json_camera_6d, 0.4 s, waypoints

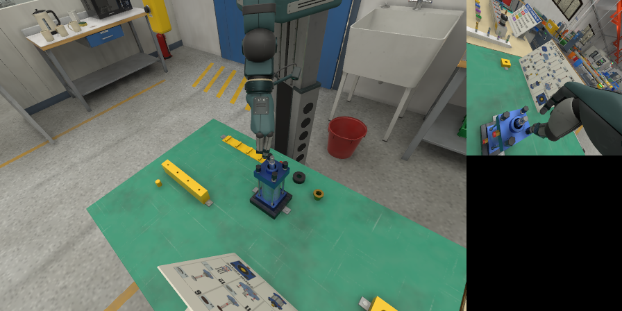R 81 -17 556, 11 68 72, -13 73 -67, 12, tips 15 28 125, 15 66 125, 6 44 75. Base. Camera 645, -11 -68 -72
{"arm": {"position": [0.081, -0.017, 0.556], "rotation": [0.985, 0.020, -0.171, -0.131, 0.731, -0.670], "gripper": 0.012, "thumb": [0.015, 0.028, 0.125], "index": [0.015, 0.066, 0.125], "middle": [0.006, 0.044, 0.075]}, "base": [0.000, 0.000, 0.000]}

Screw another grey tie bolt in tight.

{"arm": {"position": [0.134, -0.008, 0.568], "rotation": [0.993, -0.042, -0.109, -0.044, 0.729, -0.683], "gripper": 0.013, "thumb": [0.015, 0.028, 0.125], "index": [0.015, 0.066, 0.125], "middle": [0.006, 0.044, 0.074]}, "base": [0.000, 0.000, 0.000]}
